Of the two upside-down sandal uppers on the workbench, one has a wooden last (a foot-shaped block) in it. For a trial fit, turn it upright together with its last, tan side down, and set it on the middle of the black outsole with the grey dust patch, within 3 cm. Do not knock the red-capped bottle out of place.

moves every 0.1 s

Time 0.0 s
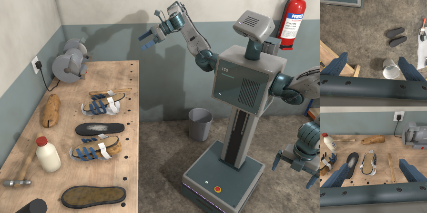C537 R469615539415550485481497598110e522599637 L618682382500600500576500435110e679569415

R501499501 L501499501
R501497501 L501497501
R501493501e500493500 L501493501e499494500
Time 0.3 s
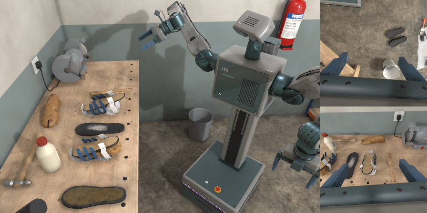C537 R469615539415550485481497598110e522599637 L618682382500600500576500435110e679569415

R501486501e500487500 L501486500e499487499
R501479501e498480500 L501479500e499480499
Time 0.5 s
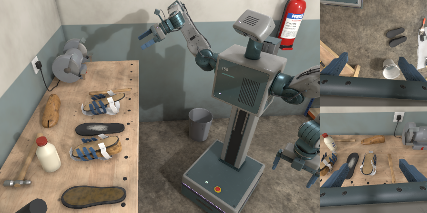C537 R469614539415550485481497598110e522598637 L618681382500600500576500435110e679567415

R501473501e502472499 L501473500e500475500
R501467500e509464499 L501467501e501471503
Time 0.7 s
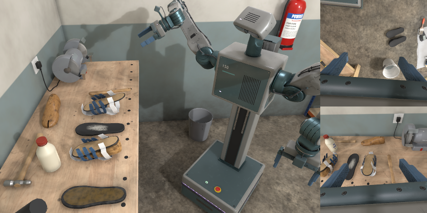C537 R469611539415550485481497598110e522594637 L618677382500600500576500435110e679563415

R502467500e508465499 L501467501e500471502
R502467501e506467499 L501468501e500471502
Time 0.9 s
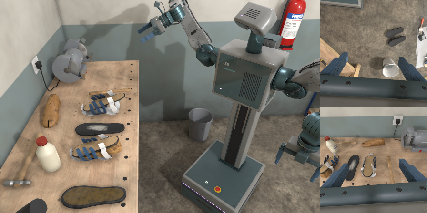C537 R469606539415550485481497598110e524587637 L618672382500600500576500435110e680558416

R501469501e502470500 L501470500e500472501
R500472501e499473500 L500472500e499473500
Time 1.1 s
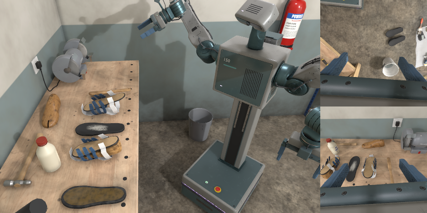C537 R470599539415550485481497598110e525582637 L618666382500600500576500435110e680554416

R500473501e499473500 L500472500e499473500
R501474501e498475500 L501474501e499474499
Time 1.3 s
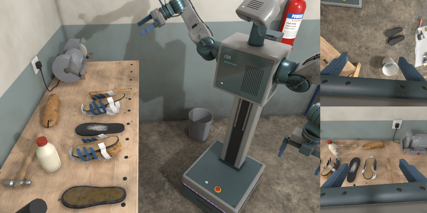C537 R469596539415550485481497598110e524578637 L618662382500600500576500435110e680549416

R501472501e500473500 L501473501e500474499
R502472501e500472500 L501472501e500473500
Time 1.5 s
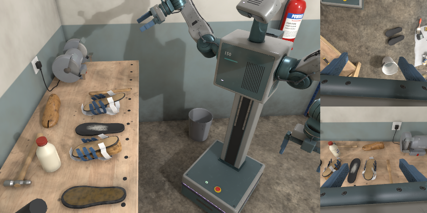C537 R469591539415550485481497598110e524574637 L618657382500600500576500435110e680545416

R502471501e500472500 L501472501e499473500
R501472501e498473500 L501473500e499473499
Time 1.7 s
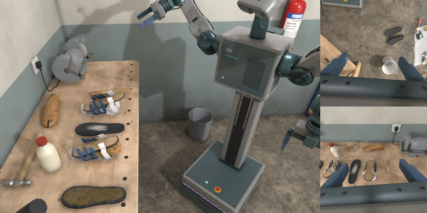C537 R469587539415550485481497598110e525569637 L618654382500600500576500435110e680541416

R501472501e498473500 L501473500e499473499
R501472500e499472499 L501472501e500473499
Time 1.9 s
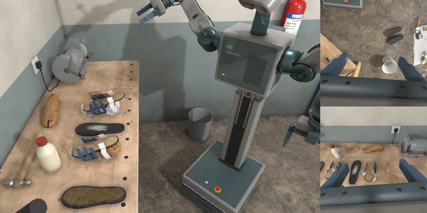C537 R469581539415550485481497598110e524565637 L618648382500600500576500435110e680536416

R501472500e499472500 L501471501e500472500
R501472501e498473500 L501472501e499472499
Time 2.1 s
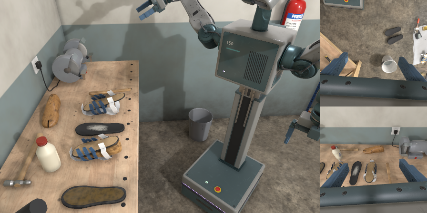C537 R469577539415550485481497598110e524560637 L618644382500600500576500435110e680532416

R501476501e492479500 L501476501e498474497
R501482501e490485500 L501482501e498479496
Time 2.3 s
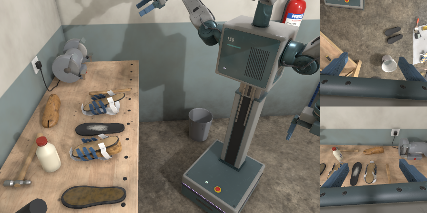C537 R469574539415550485481497598110e523556637 L618640382500600500576500435110e679527415

R501489501e492492500
hold
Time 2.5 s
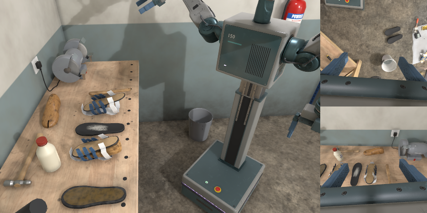C537 R469571539415550485481497598110e521555637 L618637382500600500576500435110e679524415

L501497500
hold
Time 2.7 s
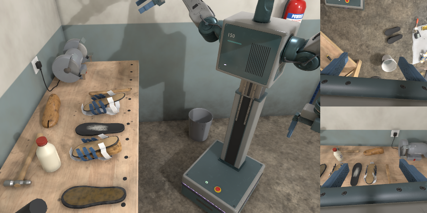C537 R469571539415550485481497598110e521555637 L617637382500600500576500435110e679524415

R502498501
hold
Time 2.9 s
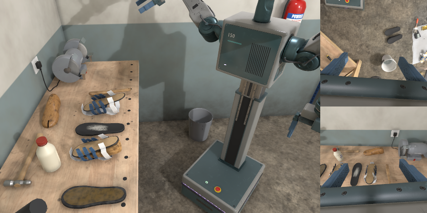C537 R469570539415550485481497598110e521555637 L618637382500600500576500435110e679524415

hold
R494501489495498498500
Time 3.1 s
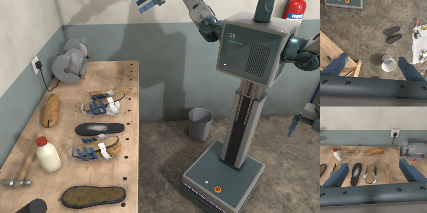C537 R470570539415550485481497598110e521555637 L618637382500600500576500435110e679524415

R486503475490495496500
R477508458484491491500
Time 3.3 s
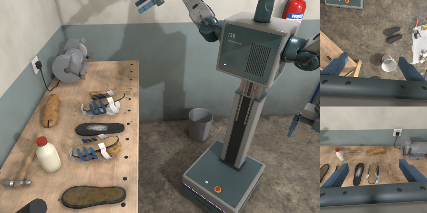C537 R469571537415550483480500598110e520554636 L618637382500600500576500435110e679524415

R472514445480487487500
R472521437478484483500
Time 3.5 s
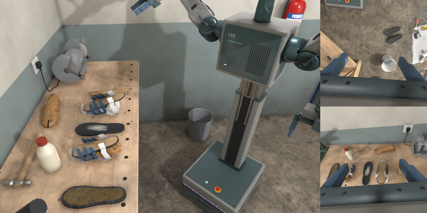C537 R465572530419553474475510596110e514555633 L618637382500600500576500435110e679524415

R475528435477482481500 L500499501
R480533435477480478500
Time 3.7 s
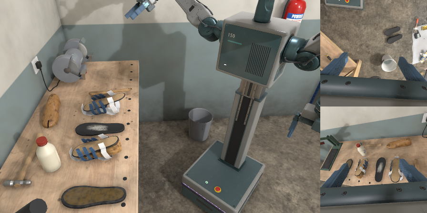C537 R459577517430557457467528590110e507558630 L618637382500600500576500435110e679524415

R485537436476478476500
R490540438475477475500
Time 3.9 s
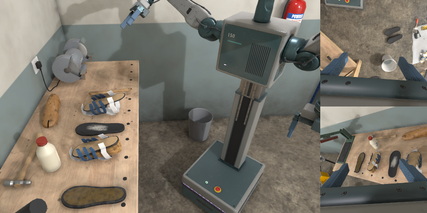C537 R456584506444559442461544581110e499565627 L617637382500600500576500435110e679524415

R494540442474477475500
R496534454476481479500
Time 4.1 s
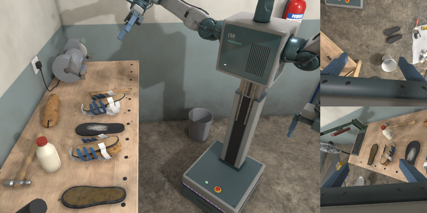C537 R454591496461557427459560569110e491575624 L618637382500600500576500435110e679524415

R497526466478485483500e464599480
R499520474481488487500e472597478
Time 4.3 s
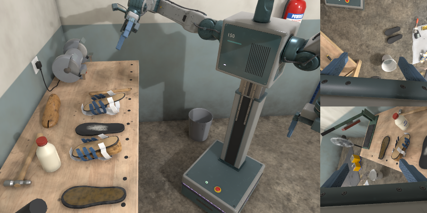C537 R453596489475550417461572556110e485588621 L617637382500600500576500435110e679524415

R500518477482489488500e485561486
R500520477480490487500e495526494
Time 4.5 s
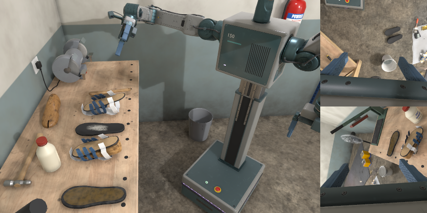C537 R453598486481545413462579548110e481602618 L617637382500600500576500435110e680524415

R499522477477492486500e497535494
R497524476472493484500e498569486
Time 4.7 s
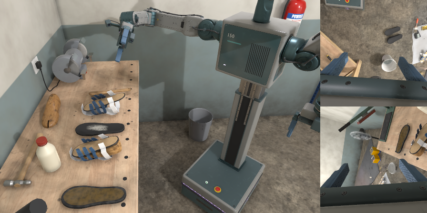C537 R453603481492533406467588534110e481606618 L617637382500600500576500435110e680524415

R492528478468496482500e504596477
R486533479464499480500e512612470
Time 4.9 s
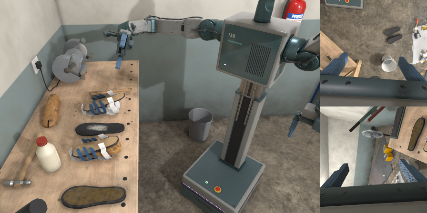C537 R452607477498517401475596517110e481620614 L618637382500600500576500435110e680524415

R482540482463503479500
R480545485463508478500
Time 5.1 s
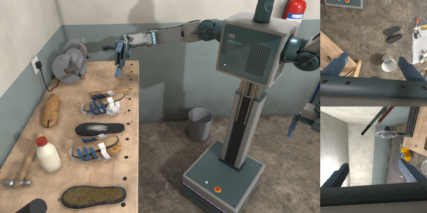C537 R449613473498496400488599496110e484639609 L617637382500600500576500435110e679524415

R482552486465512477500
R485556486468515476500
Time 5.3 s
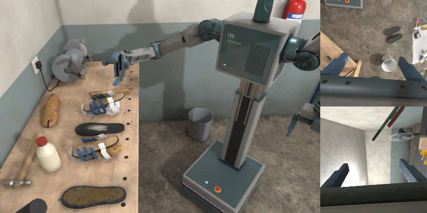C537 R445621471491476403500597476110e491658602 L617637382500600500576500435110e679524415

R490560483471516475500
R495562481473516473500
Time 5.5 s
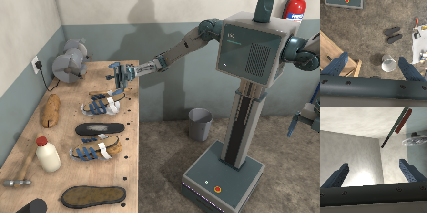C537 R443631468478462410511591459110e501675592 L618637382500600500576500435110e680524415

R501562477474516472500
R506560474475517471500
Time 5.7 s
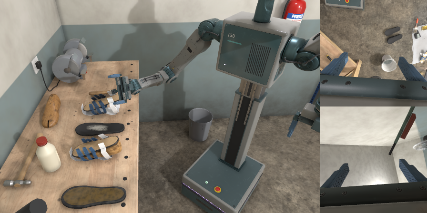C537 R443642465464453419520581445110e513688581 L618637382500600500576500435110e680524415

R510555472475517470500
R511549471476518468500
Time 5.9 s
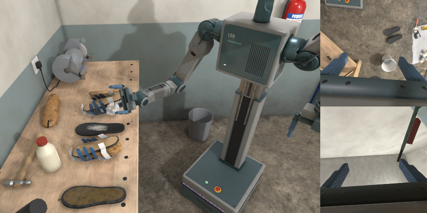C537 R444651460449450430527568432110e527697568 L617637382500600500576500435110e679524415

R510544473477518467500
R507543475479519466500
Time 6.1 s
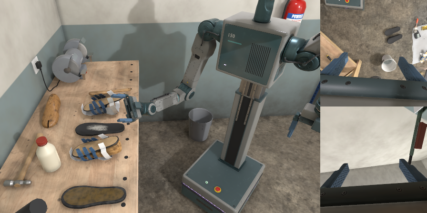C537 R446659455433452443530552420110e539701555 L618637382500600500576500435110e679524415

R504545477481518465500
R503547478484518463500
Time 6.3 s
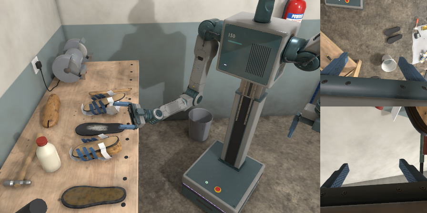C537 R447666451419460456530536412110e549702543 L618637382500600500576500435110e679524415

R502551479487516460500
R504554478490514458500
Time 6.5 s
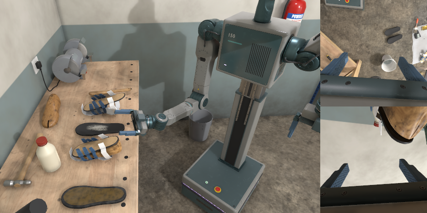C537 R447674448409475467527522406110e555701534 L618637382500600500576500435110e679524415

R507557477493511457500
R509556477495507458500
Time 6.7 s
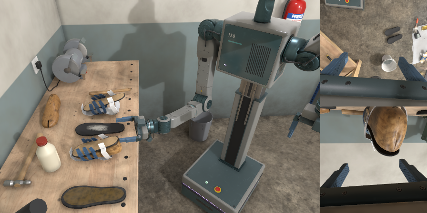C537 R448683444403496475525511404110e558700526 L618637382500600500576500435110e679524415

R511548480497504463500
R510536485499502472500
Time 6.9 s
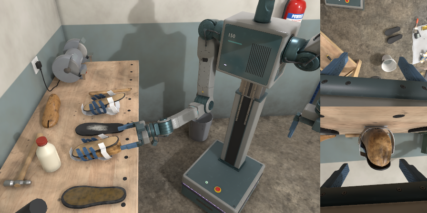C537 R449692440404517478523504403110e559698521 L618637382500600500576500435110e680524415

R507521491499501483500
hold
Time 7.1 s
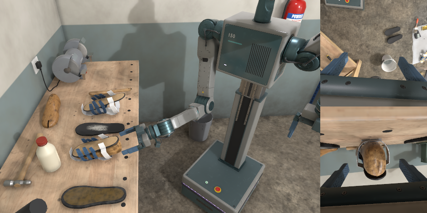C537 R451696438407529478523501403110e559697518 L618637382500600500576500435110e680524415

R501502500500500497500
hold
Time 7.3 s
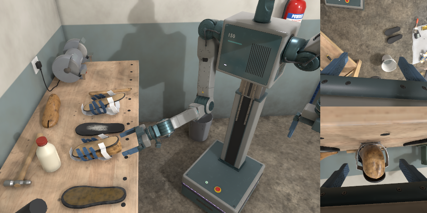C537 R451697438407531478523500403110e559697518 L618637382500600500576500435110e680524415

hold
R494497500500501500500
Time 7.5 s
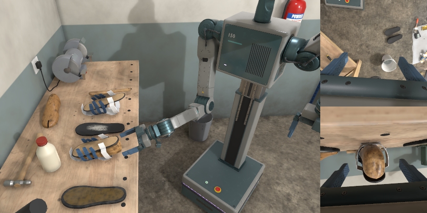C537 R451697438408531478523500403110e559697518 L618637382500600500576500435110e680524415

R488496498500503500500
R479495496499507501500
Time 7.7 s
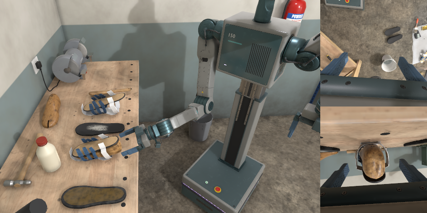C537 R450697438407532479522500402110e557697517 L618637382500600500576500435110e680524415

R474495496499510501500
R471498497499511502500
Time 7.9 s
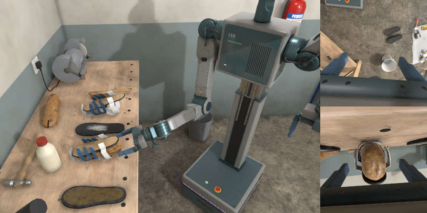C537 R446696436406531484517500401110e553695514 L618637382500600500576500435110e680524415

R471500499500510501500
R472503500500507501500
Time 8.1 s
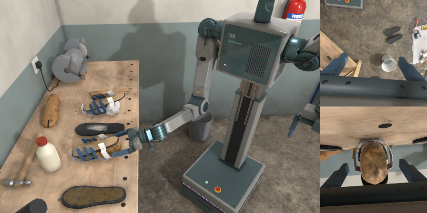C537 R441696436405530490511500401110e548693512 L618637382500600500576500435110e680524415

R473504500
R477505500
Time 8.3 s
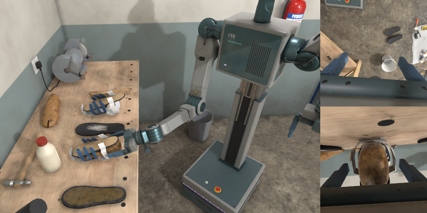C537 R436697435405529493508500400110e544692510 L618637382500600500576500435110e680524415

R483504500
R489502501
